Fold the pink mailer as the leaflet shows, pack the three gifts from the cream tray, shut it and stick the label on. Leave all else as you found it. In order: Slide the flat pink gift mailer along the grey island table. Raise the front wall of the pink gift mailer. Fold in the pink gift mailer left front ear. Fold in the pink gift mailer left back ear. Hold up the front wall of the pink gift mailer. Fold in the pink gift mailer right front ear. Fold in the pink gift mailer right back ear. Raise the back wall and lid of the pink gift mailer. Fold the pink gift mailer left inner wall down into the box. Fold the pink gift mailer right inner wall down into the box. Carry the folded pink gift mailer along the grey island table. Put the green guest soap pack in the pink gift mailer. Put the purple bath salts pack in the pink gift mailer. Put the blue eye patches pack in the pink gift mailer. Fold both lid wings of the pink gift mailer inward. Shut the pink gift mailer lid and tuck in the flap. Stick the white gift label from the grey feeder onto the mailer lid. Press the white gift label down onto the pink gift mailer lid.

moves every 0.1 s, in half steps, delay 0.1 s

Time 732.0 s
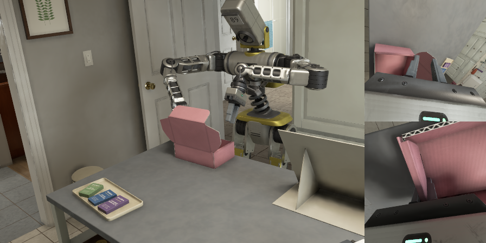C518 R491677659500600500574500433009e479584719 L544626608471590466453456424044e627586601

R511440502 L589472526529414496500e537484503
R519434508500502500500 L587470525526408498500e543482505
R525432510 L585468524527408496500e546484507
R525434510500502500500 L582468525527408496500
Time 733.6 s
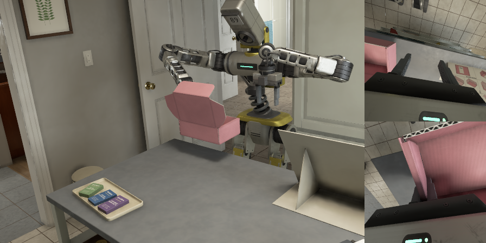C518 R499649664499600500572500431009e479567727 L582613620500600500572500431070e649581604

B500500473
B500500467
R499500502 B500500462
B500500456
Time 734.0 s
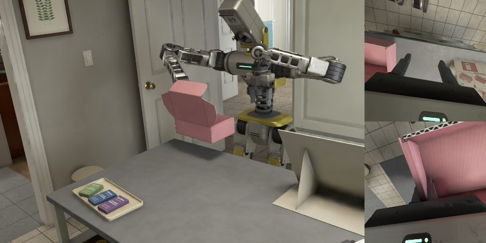C518 R494649671499600500566500425009e479567737 L574613621500600500567500425070e639581600

B500500451
B500500446
B500500441
L499500502 B500500437
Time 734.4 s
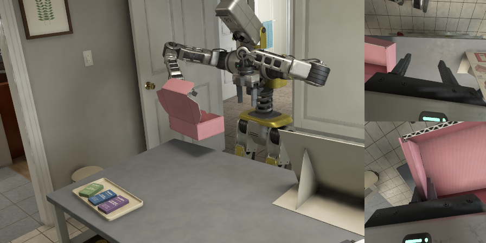C518 R488649687499600500555500416009e483567754 L559613625500600500555500416070e621581595

B500500433
B500500429
B500500426
B500500423
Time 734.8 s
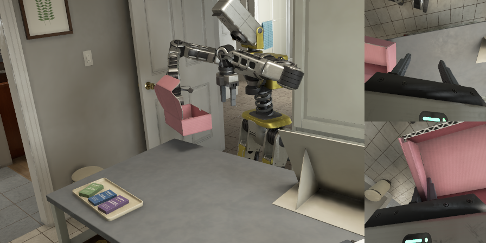C518 R483649709499600500537500407009e491567775 L540613635500600500537500407070e594581592

B500500420
B500500418
R501500503 B500500417
L500498500 B500500416
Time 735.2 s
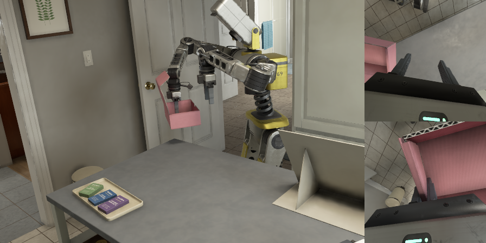C518 R483649736499600500513500401009e507567799 L521613650500600500514500401070e563581596

B500500415
B500500415
B500500415
B500500416
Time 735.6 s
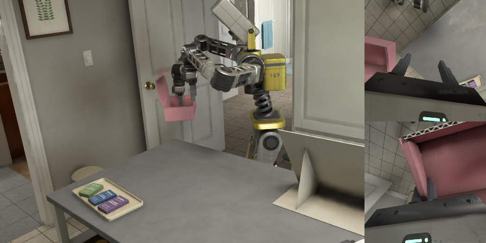C518 R490650765499600500488500401009e530567819 L505613671500600500488500401070e532581609

B500500417
B500500419
B500500421
B500500424
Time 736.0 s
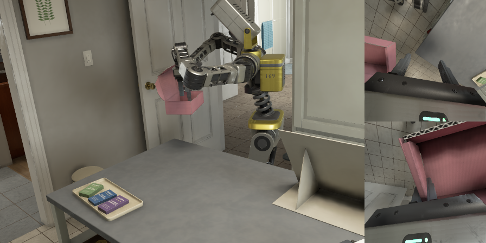C518 R504650790499600500463500407009e556567832 L495613696500600500463500407070e505581628

B500500427
B500500430
R498500499 B500500433
B500500437
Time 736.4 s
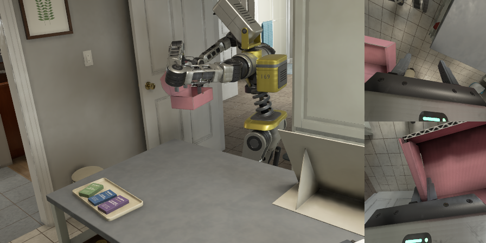C518 R521650808499600500443500418009e581567838 L492613719500600500443500418070e487581650

B500500442
B500500447
B500500452
R498498499 B500500457
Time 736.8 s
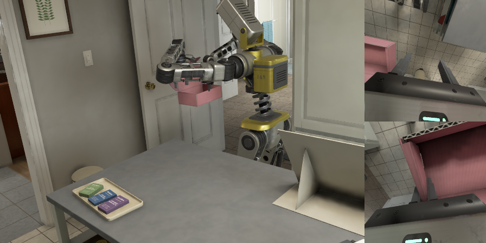C518 R538650820500600500429500429009e602567838 L493613737500600500430500429070e475581671

B500500463
B500500469
B500500475
L499500497 B500500481
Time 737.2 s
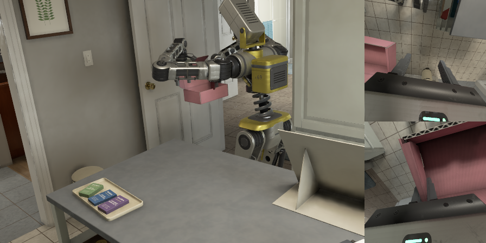C518 R549649826500600500422500438009e615567837 L495613749500600500422500438070e470581685

B500500487
R498500499 B500500493
B503500499
B511500505
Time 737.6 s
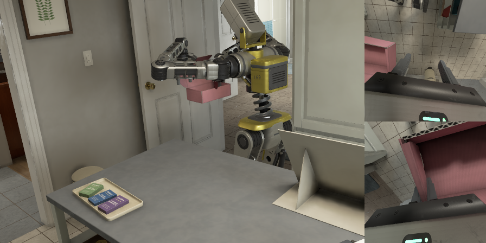C518 R554649828500600501419500441009e620567836 L496613753500600500419500441070e469581690

B523500510
B535500515
B546501519
B554501522
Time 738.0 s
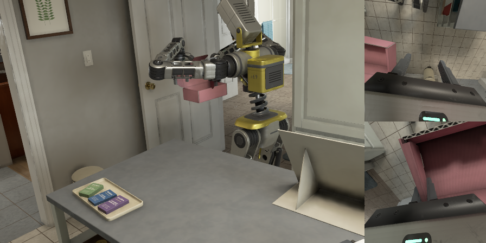C518 R546649833500600501421500439009e612567844 L490613757500600500421500439070e464581694

R497500501 L497502501 B559501525
B563502527
B564502528
B563502527
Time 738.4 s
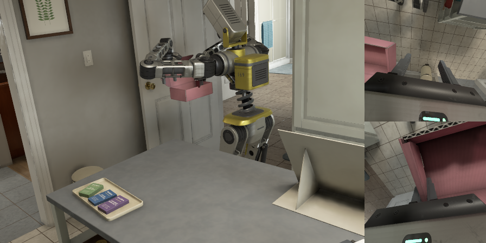C518 R522649850500600501425500433009e587567864 L472613769500600500426500433070e451581704

B559501525
B554501523
B545501520
B535501516
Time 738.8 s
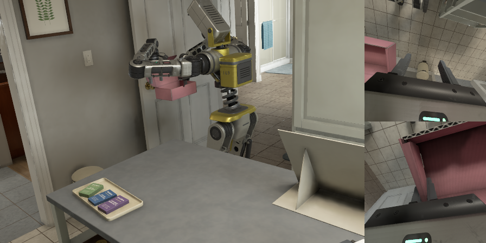C518 R496650864500600500431500428009e560567884 L453613780500600500431500428070e437581713

B524500510
R504498498 B513500505
B505500503
B505500507
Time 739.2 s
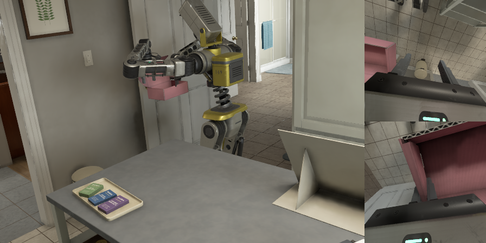C518 R484650870500600500433500425009e547567892 L444613785500600500434500425070e431581717

B512500515
B520500523
L496502502 B528501530
R498500499 B534501537
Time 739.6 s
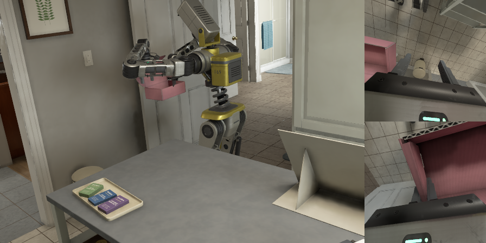C518 R477649870499600501437500423009e539567895 L440613783500600500437500423070e430581715

B539501544
B544502550
R497500501 B549503556
B554503561
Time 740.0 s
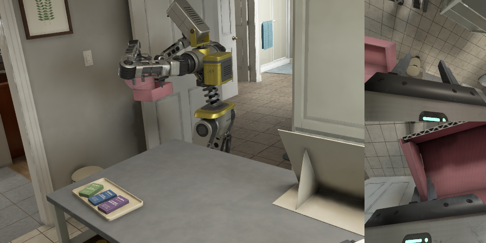C518 R452649870499600500447500415009e511567903 L427613780500600500447500415070e425581711

B558503566
L499500497 B562504571
B565505575
B567505577
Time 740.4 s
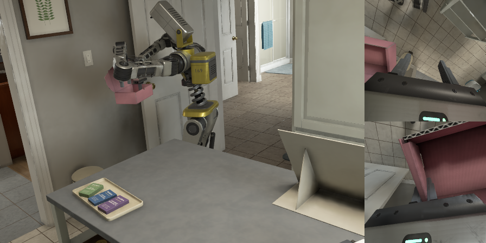C518 R415650865500600500465500406009e466567908 L409613771500600500465500406070e420581703

R499500497 B569505579
B571505581
B573506583
B573506583
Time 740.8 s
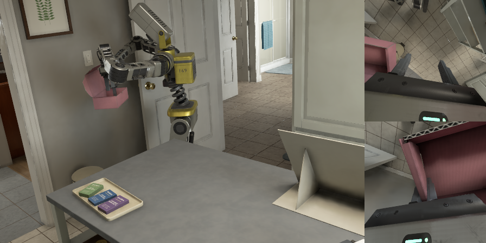C518 R373650848500600500488500401009e412567902 L389613755500600500489500401070e417581692

B572506583
B571505582
R501498498 B570505580
B568505577
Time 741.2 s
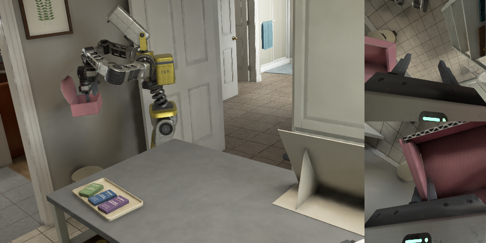C518 R334650820500600500514500401009e358567882 L373613734500600500514500401070e416581680

B565505575
B562504571
B558503567
B554503562
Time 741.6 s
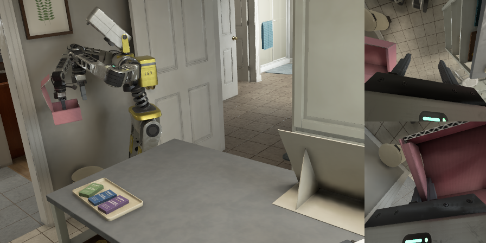C518 R306650787500600500536500407009e315567853 L364613712500600500536500407070e417581669

B549503556
R502498501 L502500501 B544502550
B538501544
B533501538
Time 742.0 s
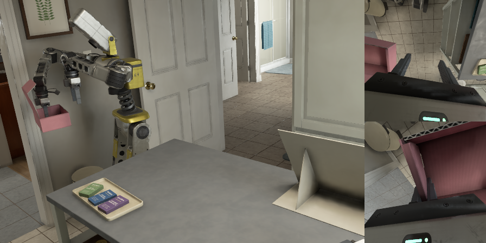C518 R290650758500600500551500414009e288567825 L360613694500600500552500414070e420581662

B527501531
L500500500 B520500523
B514500516
R499498504 B507500508
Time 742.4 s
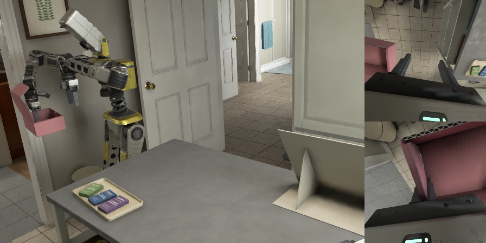C518 R284650741500600500560500420009e275567807 L359613684500600500560500420070e422581658

B505500503
B512500503
L497500501 B525500507
B539500510
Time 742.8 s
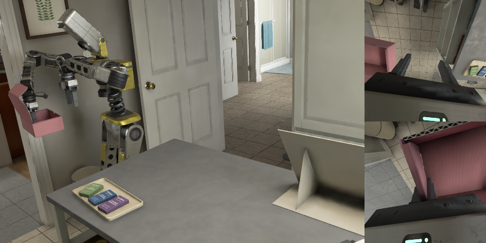C518 R282649737499600499561500421009e271567803 L358613682500600500561500421070e421581656

B549500513
B557501515
B561501516
B563501517
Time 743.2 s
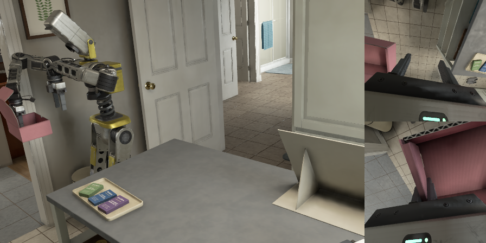C518 R268649721499600500564500423009e255567787 L346613669500600500564500423070e410581645

B561501517
B557501515
B549501513
B539501511
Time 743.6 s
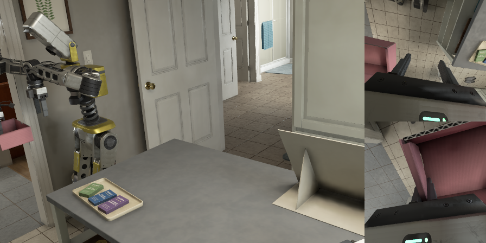C518 R250650698500600500568500426009e234567763 L330613650500600500568500426070e396581630

B528500508
B515500504
hold
hold
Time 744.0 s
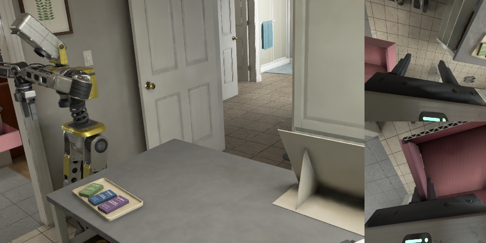C518 R241650687500600500569500428009e224567751 L323613640500600500570500428070e389581622

hold
hold
hold
hold
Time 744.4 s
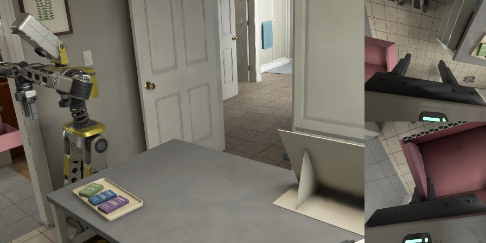C518 R242649687499600500569500428009e225567752 L324613640500600500570500428070e390581622

hold
B498500500
B494500500
B488500500
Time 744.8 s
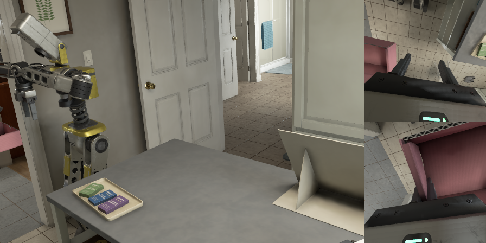C518 R242650687500600500569500428009e225567752 L324613641500600500570500428070e390581622

B481500500
B474500500
B468500501
B462500501
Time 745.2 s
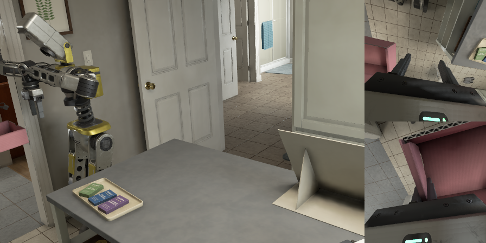C518 R249650694500600500569500428009e230567757 L331613647500600500570500428070e395581627

B456500501
B451500500
B447500500
B443500501
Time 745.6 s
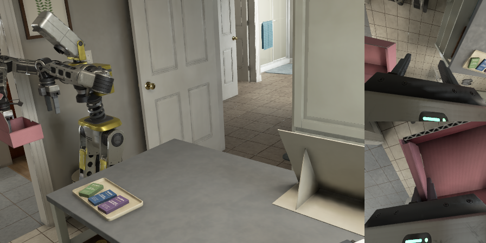C518 R263649707500600500570500428009e244567770 L345613661500600500570500428070e409581640

B438500501
B435500501
B432500501
B430500501
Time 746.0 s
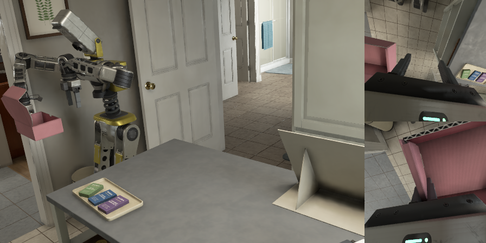C518 R283649726499600500570500428009e263567788 L365613680500600500570500428070e429581659

B429500501
B428500501
B427500501
B427500501
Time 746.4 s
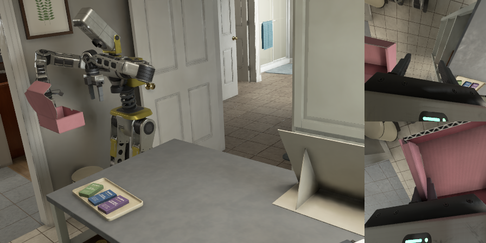C518 R306649747500600500570500429009e285567809 L388613701500600500570500429070e451581681

B429500501
B430500501
B432500500
B434500500
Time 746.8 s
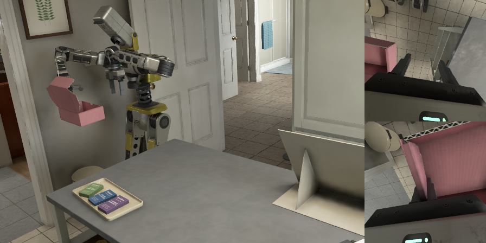C518 R328649769499600500570500429009e307567831 L411613723500600500570500429070e474581703

B438500501
B441500501
B445500501
B450500501
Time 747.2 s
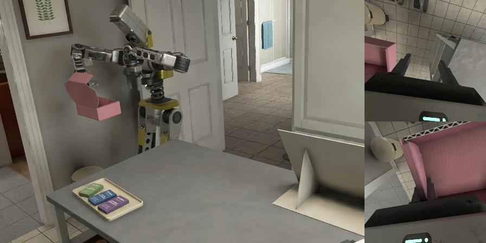C518 R348649788499600500570500429009e327567850 L430613742500600500570500429070e494581722

B456500501
B461500500
B466500500
B472500500
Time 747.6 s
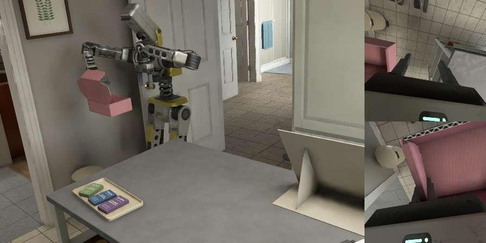C518 R361649801499600500570500429009e341567864 L444613755500600500571500429070e509581736

B479500500
B486500500
B492500500
B498500502
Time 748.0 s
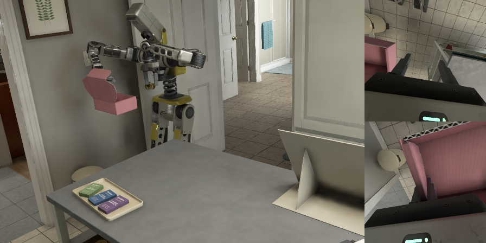C518 R367649807499600500570500429009e348567871 L450613761500600500571500429070e515581743

B500500506
B500500512
B500500518
B500500525
